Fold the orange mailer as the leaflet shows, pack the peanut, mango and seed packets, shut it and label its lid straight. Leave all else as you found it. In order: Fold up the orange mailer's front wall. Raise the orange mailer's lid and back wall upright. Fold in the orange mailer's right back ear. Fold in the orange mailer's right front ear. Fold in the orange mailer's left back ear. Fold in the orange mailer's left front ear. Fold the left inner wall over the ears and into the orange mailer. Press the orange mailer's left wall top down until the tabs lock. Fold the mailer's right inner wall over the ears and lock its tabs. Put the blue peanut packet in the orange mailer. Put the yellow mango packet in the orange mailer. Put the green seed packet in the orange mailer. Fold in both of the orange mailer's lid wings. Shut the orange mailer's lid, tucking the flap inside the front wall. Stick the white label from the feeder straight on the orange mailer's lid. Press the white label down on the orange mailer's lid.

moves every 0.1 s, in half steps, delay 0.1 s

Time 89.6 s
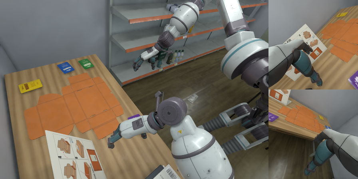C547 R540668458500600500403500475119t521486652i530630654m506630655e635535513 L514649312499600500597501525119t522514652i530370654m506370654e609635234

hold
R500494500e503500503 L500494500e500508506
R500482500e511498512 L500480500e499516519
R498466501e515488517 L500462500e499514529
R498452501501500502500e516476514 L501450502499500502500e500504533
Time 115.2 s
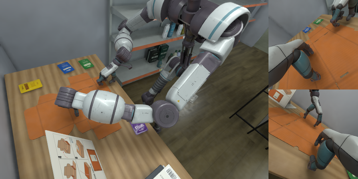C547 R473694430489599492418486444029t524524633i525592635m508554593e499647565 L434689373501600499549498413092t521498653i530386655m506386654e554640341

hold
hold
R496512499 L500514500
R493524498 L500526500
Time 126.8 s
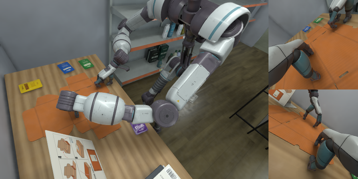C547 R468700429488599491420485442029t525524633i525593635m508554593e496645566 L433694373499600500549500413088t521496654i529389655m506387654e554641342

R492512494t499500500
R490510492
R485510491
R485508491
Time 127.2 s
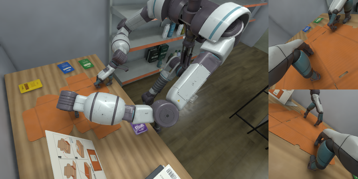C547 R468700429490599492420487441029t524525632i525593635m508554593e496645565 L434694373499600500549500413089t521497654i529388655m505387654e554641342

R488508493t500499501
Rt500500501
hold
R491510496t501502501
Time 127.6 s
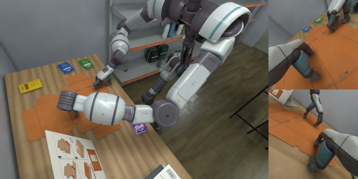C547 R467700428490599492420487441031t524522634i525593635m508554593e495645564 L434694373499600500549500413089t521497654i528388655m505387654e554641342

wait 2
Rt501503500
R490510494
R490508494
Rt501504499
R488506495
hold
R490502494
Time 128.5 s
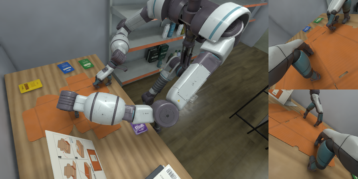C547 R466700428490599492420487441030t524523634i525593635m508554593e495645564 L434694373499600500549500413089t521497654i529388655m505387654e554641342

R493496496t500504498
R493490496
R493486496t500505498
R493482496
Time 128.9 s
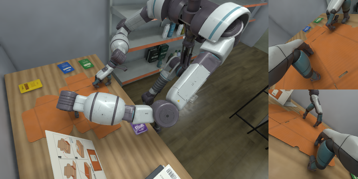C547 R466698428489599492420487441030t524524634i525593635m508554593e495645564 L433694373499600500549500413090t521497654i529387655m505387654e555641342

R492478494t500505498
R492474494t500505497
R492474494
R492484494
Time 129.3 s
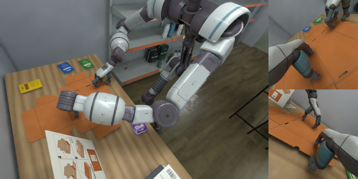C547 R466694428489599492420486441029t524524634i525593635m508554593e494644564 L433694373499600500549500413090t521497654i529387655m505387654e555641342

hold
hold
R486478493500498500500e483488498
R480456493t501503498e474480496
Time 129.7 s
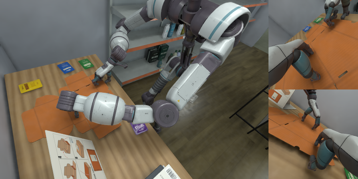C547 R465692428489599492420487441028t524525633i525592635m508554593e493644564 L433694373499600500550500413090t521497654i529387655m505387654e555641342

R479446489500498500500e473480492
R480450489e476488488 Lm501499501
R478450485e475490484
R477450483
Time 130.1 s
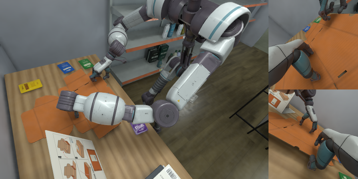C547 R462680426490599492421487440028t525525633i525593635m508554593e487639562 L433694373499600500550500413090t520497654i529387655m505387654e555641342

R472448480t499502499
R472454480
R470454479t499501499
R469456477
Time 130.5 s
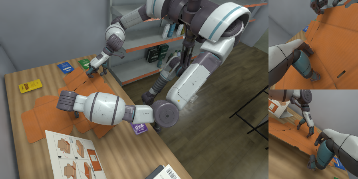C547 R458670423490599492421487440028t525526632i525593635m508554593e483638559 L433693373499600500550500413090t520497654i529387655m505387654e555641342

R467458476
R469460475t499499501
R467460476501500502500t500498502
R467462476e474490470
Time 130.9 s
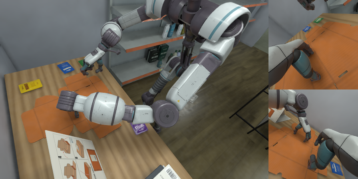C547 R451660418489599492421487440028t524525633i525593635m508554593e477637550 L433694373499600500549500413090t521498654i529387655m505387654e555641342

R466464474e474488470
R470472479e479492474
R503508503
R537548530
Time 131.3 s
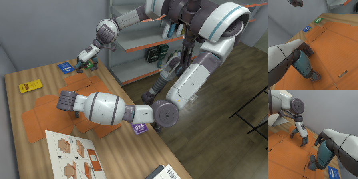C547 R446654414489599492421486440029t524525633i525593635m508554593e473636546 L433694373499600500549500413090t521498654i529387655m505387654e555641342

R552570542
R550574541
R541568531
R530554521
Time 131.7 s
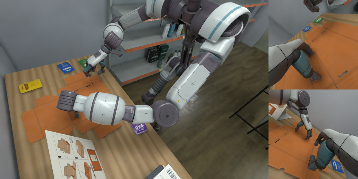C547 R456668422489599492421486440029t524524633i525593635m508554593e480638555 L433694373499600500549500413090t521498654i529387655m505387654e555641342

R523530519
R524512521498500501500
R523518519495500503500e517492533
R521536517492500508500
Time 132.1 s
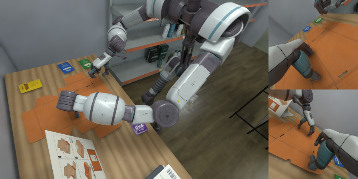C547 R463675427487599490421484441029t524524633i525593635m508554593e487638563 L433694373499600500549500413090t521498654i529387655m505387654e555641342

R521564515486500516500
R521586515483500523500
R516590512486500518500e564524533
R508576506490500511500e543520516
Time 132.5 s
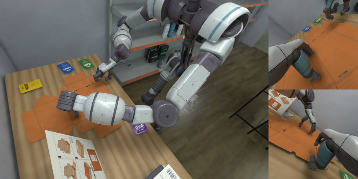C547 R467688430476595482424470442029t524524633i525593635m508554593e496641570 L433694373499600500549500413090t521498654i529387655m505387654e555641342

R500544500e522512505
R499518498
hold
hold
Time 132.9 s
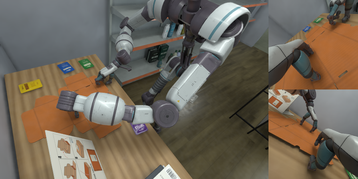C547 R467695430473594479425466443029t524524633i525593635m508554593e502644572 L433694373499600500549500413090t521498654i529387655m505387654e555641342

R494516502509498487500
R490526501519498477500
R487522497521498476500
R490516494516498481500
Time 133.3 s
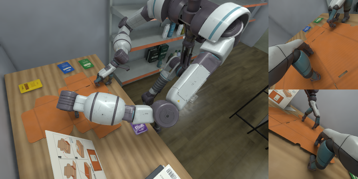C547 R466699430483598486423478440029t524524633i525593635m508554593e498643570 L433694373499600500549500413090t521498654i529387655m505387654e555641342

R490510492
R490506494i500500501
R493500496
R495496497t500499500
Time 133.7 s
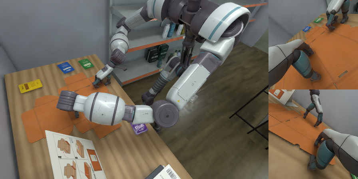C547 R465700429489599491422486439029t524525633i525592635m508554593e494643566 L433694373499600500549500413090t521498654i529387655m505387654e555641342

R495492497500500500500
R498488499
R498484499
R496478499
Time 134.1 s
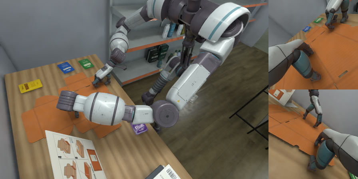C547 R465698429489599491422486439030t524524633i525593635m508554593e494642566 L433694373499600500549500413090t521498654i529387655m505387654e555641342

R493468498e483486498
R493460496
R490456492
R489456490
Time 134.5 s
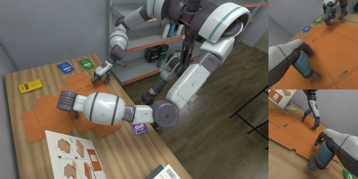C547 R464690428489599491422486439030t524524633i525592635m508554593e491640566 L433694373499600500549500413090t521498654i529387655m505387654e555641342

R487456491
R487456491
R484456488
R484458486
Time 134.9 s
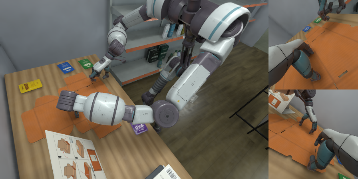C547 R461680427489599491422486439030t524524633i525592635m508554593e487638564 L433694373499600500549500413090t521498654i529387655m505387654e555641342

R481458484e474488480
R479460485
R475460484
R477464481
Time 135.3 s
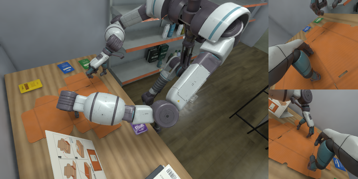C547 R457670423489599491422486439030t524524633i525592635m508554593e481636559 L433694373499600500549500413090t521498654i529387655m505387654e555641342

R476466479
R475468482
R475470482499500502500
R477474483
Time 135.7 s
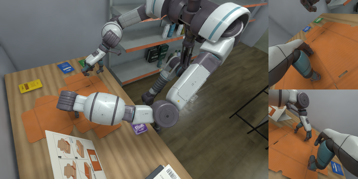C547 R452663419488599491422485439030t524524633i525592635m508554593e478636554 L433694373499600500549500413090t521498654i529387655m505387654e555641342

R477480483499500502500
R477486483499500502500
R479492485499500502500
R484498488497500503500
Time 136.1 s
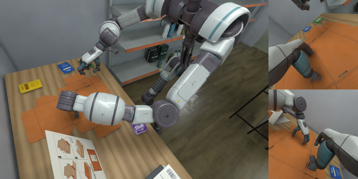C547 R447659416487599490422483439030t524524633i525592635m508554593e475636550 L433694373499600500549500413090t521498654i529387655m505387654e555641342

R490506492
R497514497497500503500
R513530509497500505500
R529546524495500505500e529504540
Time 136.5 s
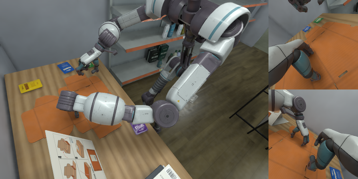C547 R447662415484598488423480440030t524524633i525592635m508554593e477637552 L433694373499600500549500413090t521498654i529387655m505387654e555641342

R537558532495500505500e538504552
R538568534494500508500e547508554
R536576528494500508500
R531582525493500506500
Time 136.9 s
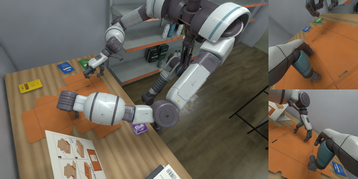C547 R456676422479596484424474441030t524524633i525592635m508554593e487639562 L433694373499600500549500413090t521498654i529387655m505387654e555641342

R524584521493500506500
R519584518494500508500e546518527
R516578512496500507500
R510566508495500505500
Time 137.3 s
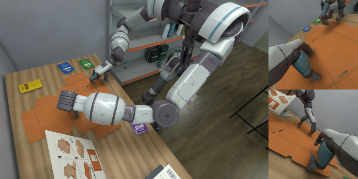C547 R460692426474594480426467442030t524524633i525592635m508554593e497643568 L433694373499600500549500413090t521498654i529387655m505387654e555641342

R505540503
R500516500
Rt500501500
hold
R500502500502500499500
